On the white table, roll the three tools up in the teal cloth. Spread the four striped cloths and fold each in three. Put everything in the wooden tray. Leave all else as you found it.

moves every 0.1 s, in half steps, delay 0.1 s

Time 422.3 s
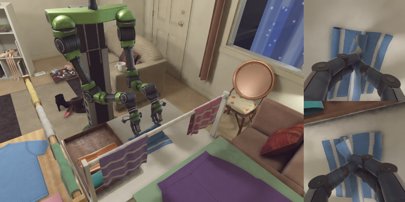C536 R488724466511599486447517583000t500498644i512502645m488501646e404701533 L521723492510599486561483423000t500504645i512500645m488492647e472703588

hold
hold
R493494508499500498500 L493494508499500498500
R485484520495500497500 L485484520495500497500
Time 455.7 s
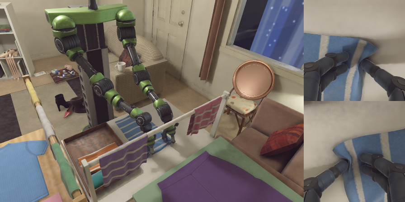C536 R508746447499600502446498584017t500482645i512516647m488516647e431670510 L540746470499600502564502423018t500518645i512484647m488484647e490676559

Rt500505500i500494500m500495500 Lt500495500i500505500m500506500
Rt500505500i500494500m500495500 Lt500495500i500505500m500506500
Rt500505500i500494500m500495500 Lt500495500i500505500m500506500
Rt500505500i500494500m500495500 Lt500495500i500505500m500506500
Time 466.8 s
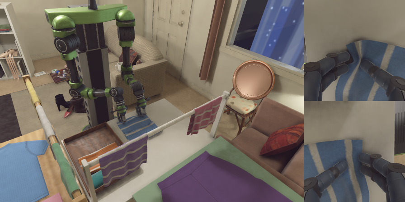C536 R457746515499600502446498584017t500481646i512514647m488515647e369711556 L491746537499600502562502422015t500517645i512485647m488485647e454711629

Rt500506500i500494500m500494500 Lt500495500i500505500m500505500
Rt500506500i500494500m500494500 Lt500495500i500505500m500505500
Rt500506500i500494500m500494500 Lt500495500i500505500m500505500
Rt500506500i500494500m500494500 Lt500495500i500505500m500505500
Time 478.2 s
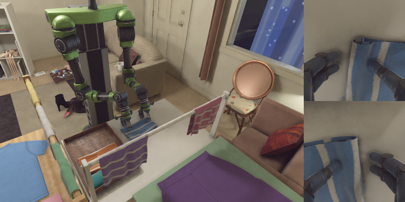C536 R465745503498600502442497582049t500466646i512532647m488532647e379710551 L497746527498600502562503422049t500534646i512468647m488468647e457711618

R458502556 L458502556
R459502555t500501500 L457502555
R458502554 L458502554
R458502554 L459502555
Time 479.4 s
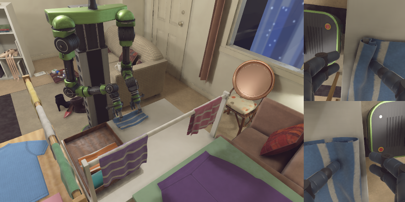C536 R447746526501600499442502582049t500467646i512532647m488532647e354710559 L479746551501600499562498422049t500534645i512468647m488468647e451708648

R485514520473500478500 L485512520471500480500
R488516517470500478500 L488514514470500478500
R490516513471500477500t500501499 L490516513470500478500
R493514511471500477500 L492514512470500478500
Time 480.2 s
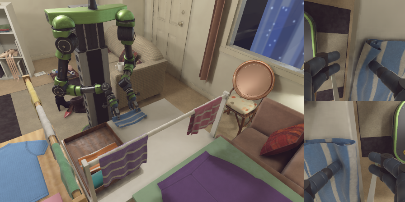C536 R445749529523592469447539576042t500471645i512529646m488529646e337706554 L477749554523592469557461428042t500530645i512470646m488471646e458699669

R498504501483500488500t500509498i500492499m500492499 L498504501483500488500t500490498i500508499m500508499
R498504501484500490500t500501500i500499500m500499500 L498504501484500490500t500499500i500501500m500501500
R498504501486500488500t500506499i500495499m500495499 L498504501486500488500t500494499i500504500m500505499
R498504501486500488500t500501501i500498500m500498500 L498504501486500488500t500499501i500501501m500502501
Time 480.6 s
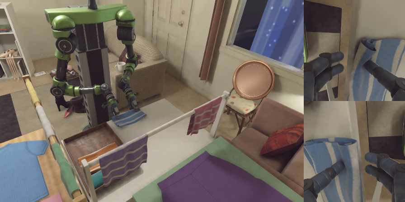C536 R445749529529587461450548572034t500475645i512525646m488525646e335705551 L477749554529587461555451432034t500525645i512474646m488475646e462697672

R498504501486500488500t500503500i500497500m500497500 L498504501486500488500t500498500i500502500m500502500
R498504501486500488500t500509498i500492499m500492499 L498504501486500488500t500492498i500507499m500507499
R498504501484500490500t500503501i500496501m500496501 L500504503486500488500t500496500i500504500m500504500
R497504502484500490500t500502501i500497501m500497501 L497504502484500490500t500498501i500504501m500504501
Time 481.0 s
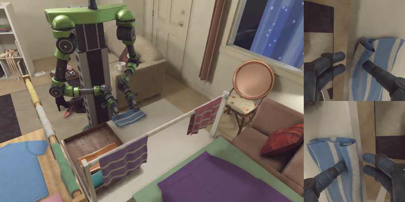C536 R445749529534583455453556568022t500481644i512520646m488520646e334704549 L477749554534583455552444435024t500520644i512478646m488480646e465697672

R498502504484498490500t500502500i500498500m500498500 L497504502484500490500t500499502i500503501m500503501
R497502505486500488500t500511496i500492497m500492497 L495502504486500488500t500497501i500504500m500503500
R496502508486500488500t500501500i500499500m500499500 L495500507486500488500t500497499i500503499m500503499
R495502507487500490500t500503499i500497499m500497499 L495500507487500490500t500490496i500508497m500508497
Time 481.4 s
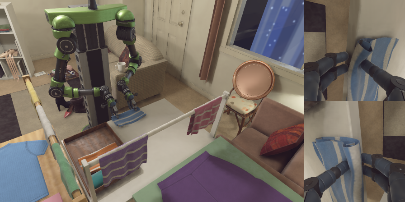C536 R444749530540576448457565562012t500486643i512515645m488515645e334704546 L476749554540576448547435441018t500518645i512483646m488484646e472696672

R495502507489500493500t500498502i500500501m500500501 L495500507488500492500t500498499i500501500m500501500
R495500504493500495500t500503500i500498500m500498500 Lt500492498i500505499m500505499
R497502502t500510496i500492498m500492498 Lt500487495i500510497m500509497
Rt500519491i500485494m500485494 Lt500483492i500514495m500514495
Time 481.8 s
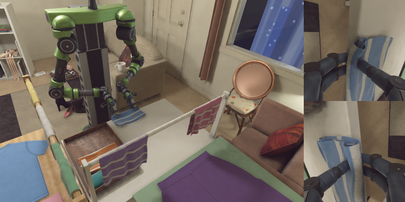C536 R444749531542572444459570559008t500488643i512513645m488513645e334704544 L476749555542571444545430444004t500510643i512488645m488489645e475696671

Rt500515493i500488495m500488495 Lt500487494i500510496m500510496
Rt500509497i500493498m500493498 Lt500492497i500505499m500505499
R500504500t500505498i500496499m500495498 Lt500495499i500502500m500502500
Rt500508497i500494498m500493498 Lt500493498i500504499m500504499
R500498500t500513494i500489496m500489496 L498500501t500486494i500510496m500510496
R498496501t500514494 L498496501t500483492i500512495m500512495
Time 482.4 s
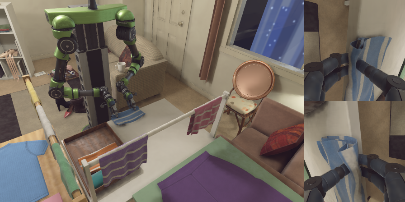C536 R444748531542571444460570559000t500491642i512509644m488509645e334704544 L476748555542571444545430445002t500510643i512490645m488491645e476695671

R498496501501500502500m500489495
Ri500489495m500489495 Lm500511495
Rt500514493m500488495
L500502500501500502500
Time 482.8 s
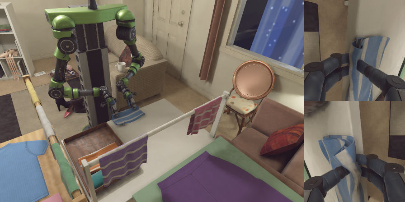C536 R444748531542572445459570559000t500492642i512508645m488509645e334704544 L475748555542571444545430444001t500509643i512491645m488492645e476695671

hold
hold
hold
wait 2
R499504498 L500504500
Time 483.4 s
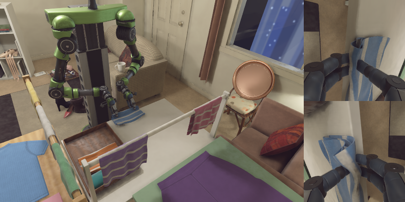C536 R444748531542572445459569559000t500492642i512508645m488509645e334704544 L476748555542572444545431444001t500509643i512491645m488492645e476695672

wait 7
R500498500 L500500500
R500494500503500500500 L500494500
R502484499 L502484499503500500500
R500476497504500502500 L503476498504500502500
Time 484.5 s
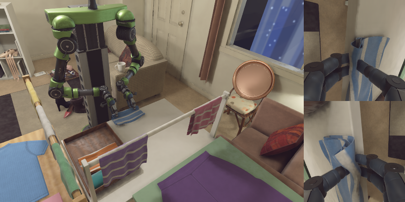C536 R444747531542572445459569560000t500493642i512508645m488509645e333704544 L476747555542572445545431444000t500509643i512491645m488492645e475695672

R502470496 L503468498504500502500
R502464496502500503500 L503464498504500502500
R505460493504500505500 L503458495505500503500
R507454492507500505500 L505454491505500503500
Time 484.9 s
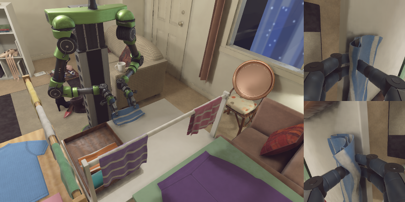C536 R444741530541574447458567561000t500493642i512508645m488509645e332703545 L476741554541574447546433442000t500509643i512491645m488492645e474695674

R508448488507500505500 L508448488507500505500
R509442485507500505500 L512442486507500505500
R514438482507500505500 L514438482507500505500
R515436478508500504500 L517436479507500505500
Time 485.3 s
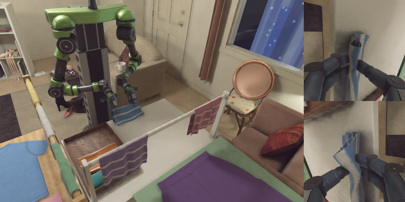C536 R446732528538577450456563564000t500493642i512508645m488509645e333704548 L478732552538577450548437439000t500509643i512491645m488492645e468695674

R517436476508500504500 L517438476507500505500
R520438474508500504500 L520440474508500507500
R520442471509502505500 L520442471508500507500
R522446467511504504500 L524446469508500507500
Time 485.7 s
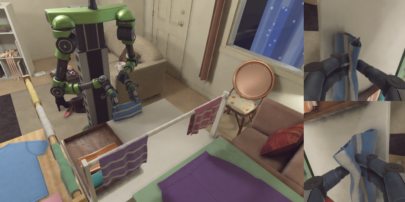C536 R449722524536581453454559567000t500493642i512508645m488509645e337706553 L481722548536581453551441437000t500509643i512491645m488492645e460698671

R527450463511508504500 L527450463508500507500
R530452458511510501500 L532452460508500507500
R535454454511510501500 L535452454509500505500i500512495
R537454450511510501500 L539454449509500505500
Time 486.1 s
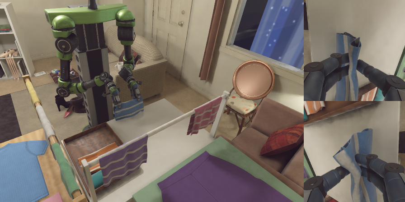C536 R454714518533584457457553572000t500493642i512508645m488509645e348709557 L485714542533584457553446434000t500509643i512491645m488492645e454704660

R541456445511510501500 L541456445509500505500
R541458442511510501500 L542458444508500507500
R537466447510508503500 L539466449508500507500
R530474458508506501500 L532474460
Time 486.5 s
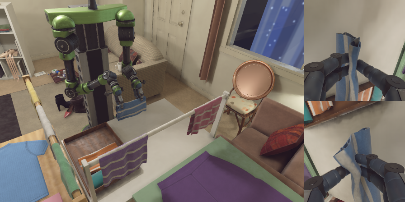C536 R460707509529587461460548578000t500493642i512508645m488509645e363711557 L492707533529587461555451432000t500509643i512491645m488492645e452709642

R519484475 L520484477504500502500
R508492488 L510492490
hold
hold
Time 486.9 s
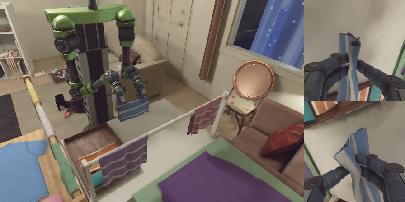C536 R463705506529588463461546580000t500493642i512508645m488509645e368711556 L495705530528588463555453431000t500509643i512491645m488492645e453710635

hold
hold
hold
L498502501 B501497500
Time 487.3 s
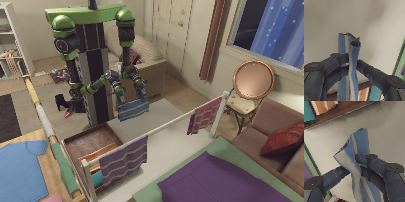C536 R463705506529588463461546580000t500493642i512508645m488509645e369711556 L495705530529588463555453431000t500509643i512491645m488492645e453710635

B503486500
B507471500
B510456500
B513448500
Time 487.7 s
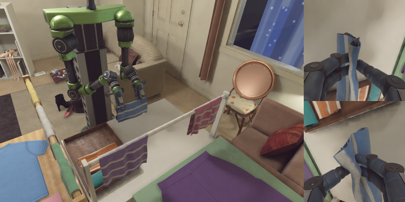C536 R457705499528588462461546579000t500493642i512508645m488509645e362711548 L489705523528588462555453431000t500509643i512491645m488492645e447710627

B513446500
B511452500
B508464500
B505480500
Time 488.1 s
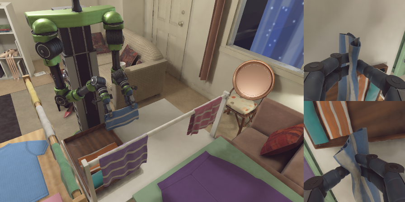C536 R442705481529588463461546580000t500493642i512508645m488509645e349711532 L474705505529588463555453431000t500509643i512491645m488492645e433710611

hold
hold
hold
hold
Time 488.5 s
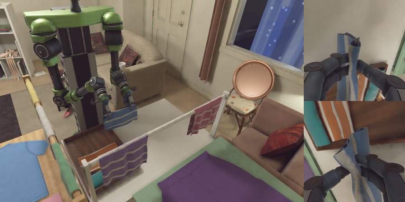C536 R444705481529588463461546579000t500493642i512508645m488509645e349711531 L475705506528588462555453431000t500509643i512491645m488492645e433710610

hold
hold
hold
hold
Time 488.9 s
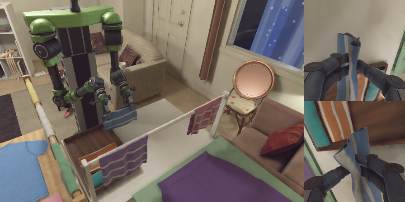C536 R443705481529588463461546580000t500493642i512508645m488509645e348711531 L474705505529588463555453431000t500509643i512491645m488492645e433710610

hold
hold
R497502500
hold
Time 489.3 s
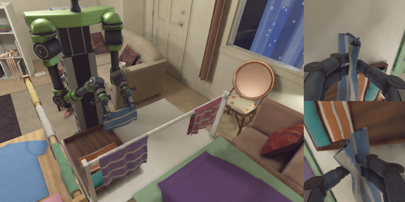C536 R443705481529588463461546580000t500493642i512508645m488509645e348711531 L475705505529588463555453431000t500509643i512491645m488492645e433710610

hold
hold
R492500486 L492500486
R485498468498502501500 L485498468500502500500
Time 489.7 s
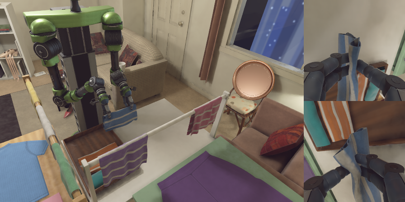C536 R443705480529588463461546580000t500493642i512508645m488509645e348711531 L474705505529588463555453431000t500509643i512491645m488492645e433710610

R474496441498504501500 L474496441498504501500
R469494422500504503500 L469496422500506503500
R465494408498506504500 L466496409500506503500
R466496402 L467496404500506503500
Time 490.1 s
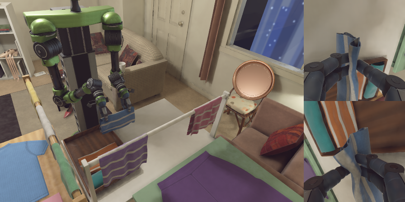C536 R439704469527589462462546580000t500493642i512508645m488509645e349711531 L470704494527588462554453430000t500509643i512491645m488492645e435711599

R467498401498506504500 L467496401500506503500
R470498401498506504500 L470498401500506503500
R473498402498506504500 L473498402500506503500
R476500402497506502500 L479500402500506503500
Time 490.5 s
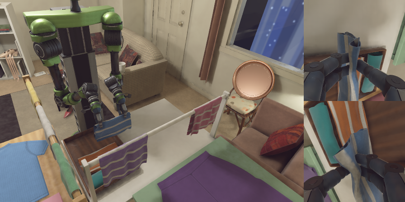C536 R434704453523589461463545581000t500493642i512508645m488509645e353711528 L466704478524589461552454428000t500508643i512491645m488492645e437710585

R479502402495504504500 L481502402
R482504400495504504500 L483504401497504502500
R484510400495504504500 L486510402
R487514400494504502500 L489514399494502502500
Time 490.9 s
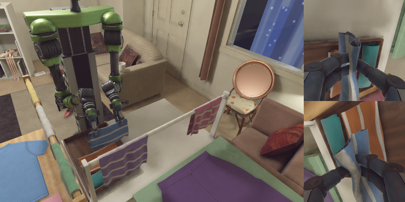C536 R431704437521589459464546581000t500493642i512508645m488509645e358710522 L463704462522589460551455427000t500508643i512491645m488492645e437707571

R490518401494504502500 L492518399494502502500
R493522401494502502500 L496522398494502502500
R496524398494502502500 L499526399494504502500
R499528402495502504500 L501528402
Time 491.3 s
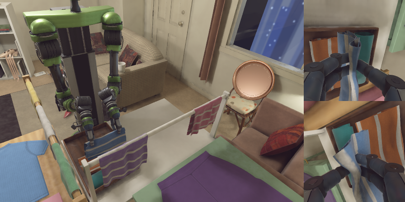C536 R430707421519588457464547581000t500493642i512508645m488509645e362709516 L462707445521588458551454428000t500508643i512491645m488492645e437703560

R501524415 L504526415
R502520432496502501500 L503520433497502502500
R500512459 L503514459
hold
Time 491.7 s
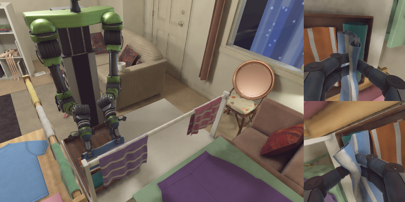C536 R430711408517588455465548580000t500493642i512508645m488509645e365707509 L462711432520588457550453427000t500508643i512491645m488492645e438699552

hold
hold
hold
R501502502
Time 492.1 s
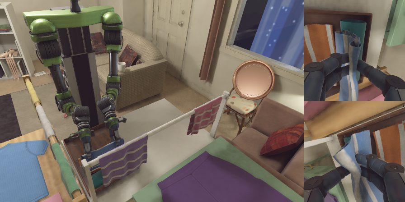C536 R430711407518587454465549580000t500493642i512508645m488509645e365707509 L462711432519588456550453428000t500508643i512491645m488492645e438698551

hold
hold
hold
hold
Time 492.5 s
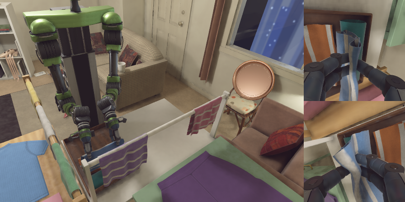C536 R430711407518587454465549580000t500493642i512508645m488509645e365707509 L462711432519588456550453428000t500508643i512491645m488492645e438698551

hold
hold
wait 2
R498506504 L498506504499500498500
R497514505 L498514507
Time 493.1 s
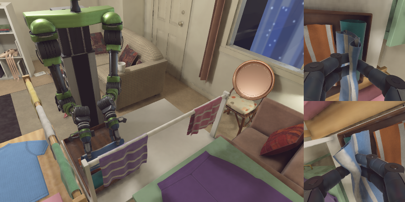C536 R430711407518587454465549580000t500493642i512508645m488509645e365707509 L462711432519588456550453428000t500508643i512491645m488492645e438698551

R493524511497500500500 L495524509
R492532512 L493532513496500498500
R490536516496500498500 L490536516
R488536517 L489536519496500498500
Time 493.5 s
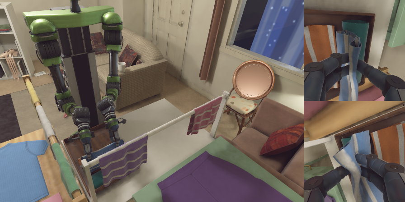C536 R429715408518587454465550579000t500493642i512508645m488509645e364708511 L461715433520587455550452428000t500508643i512491645m488492645e438699553

R486534518495500497500 L489534519495500497500
R486532518 L488534520
R485532520495500497500 L486534521495500497500
R485534522495500497500 L485534522495500497500
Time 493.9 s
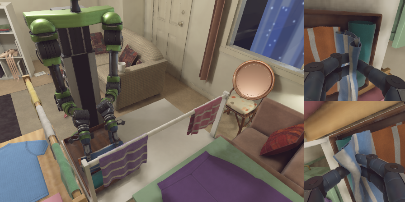C536 R427721411519585452466552578000t500493642i512508645m488509645e359709517 L459721436521586453549449429000t500509643i512491645m488492645e436702559

R483536524495498497500 L483534524495498497500
R483536526495498497500 L481536528495498494500
R480536529495496497500 L480536529495500494500
R478536530495496497500 L478536530495500494500
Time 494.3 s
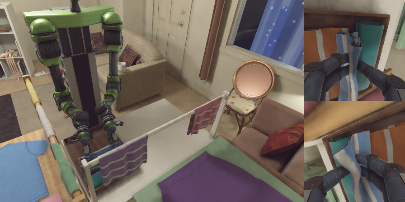C536 R425726415522584449466555576000t500493642i512508645m488509645e354711523 L456726439524584451548446431000t500509643i512491645m488492645e435705564

R478536530495496497500 L478536530495500497500
R478536530495496497500 L478534530495500497500
R480532529493496495500 L480532529493500495500
R481530528493498495500 L481532528495498494500
